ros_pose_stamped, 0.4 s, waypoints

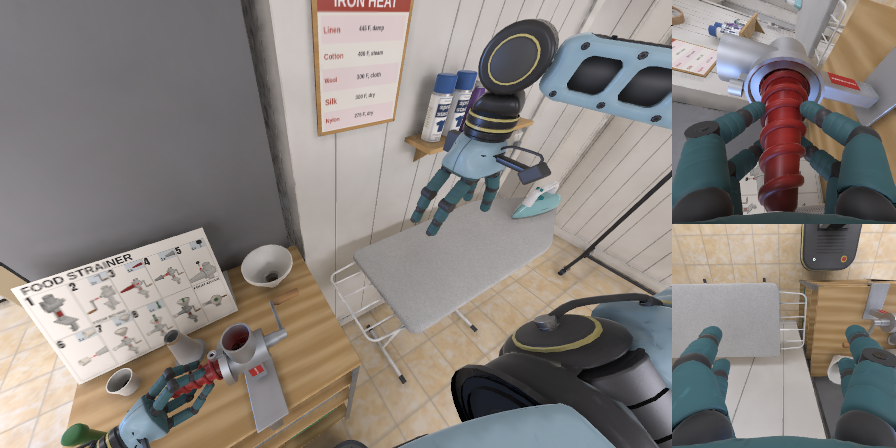R 311 -373 491, 0 0 -100, 0 100 0, 112, tips 19 -66 131, 19 66 131, -19 66 131, -19 -66 131. L 404 147 159, 36 -93 -8, -27 -2 -96, 30, tips 20 22 129, 19 -25 131, -19 -16 129, -19 15 129. Base. Camera 126 -40 748, 65 -35 -67, -48 -88 0
right_pose: {position: {x: 0.3113, y: -0.3732, z: 0.4911}, orientation: {x: 0.000, y: -1.000, z: -0.001, w: 0.001}}
right_gripper: {position: 0.1117}
right_thumb: {thumb_x: 0.0186, thumb_y: -0.0659, thumb_z: 0.1311}
right_index: {index_x: 0.0186, index_y: 0.0657, index_z: 0.1312}
right_middle: {middle_x: -0.0186, middle_y: 0.0657, middle_z: 0.1312}
right_ring: {ring_x: -0.0186, ring_y: -0.0657, ring_z: 0.1312}
left_pose: {position: {x: 0.4040, y: 0.1474, z: 0.1594}, orientation: {x: -0.228, y: 0.698, z: -0.678, w: 0.037}}
left_gripper: {position: 0.0304}
left_thumb: {thumb_x: 0.0204, thumb_y: 0.0220, thumb_z: 0.1290}
left_index: {index_x: 0.0186, index_y: -0.0246, index_z: 0.1307}
left_middle: {middle_x: -0.0186, middle_y: -0.0163, middle_z: 0.1294}
left_ring: {ring_x: -0.0186, ring_y: 0.0153, ring_z: 0.1292}
base: {forward: 0.0000, left: 0.0000, turn_left: 0.000}

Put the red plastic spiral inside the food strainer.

right_pose: {position: {x: 0.3111, y: -0.3732, z: 0.4911}, orientation: {x: 0.000, y: -1.000, z: -0.001, w: 0.001}}
left_pose: {position: {x: 0.4052, y: 0.1408, z: 0.1601}, orientation: {x: -0.228, y: 0.697, z: -0.679, w: 0.037}}
left_gripper: {position: 0.0158}
left_thumb: {thumb_x: 0.0187, thumb_y: -0.0134, thumb_z: 0.1085}
left_index: {index_x: 0.0186, index_y: 0.0286, index_z: 0.0896}
left_middle: {middle_x: -0.0186, middle_y: 0.0295, middle_z: 0.0914}
left_ring: {ring_x: -0.0186, ring_y: -0.0303, ring_z: 0.0897}
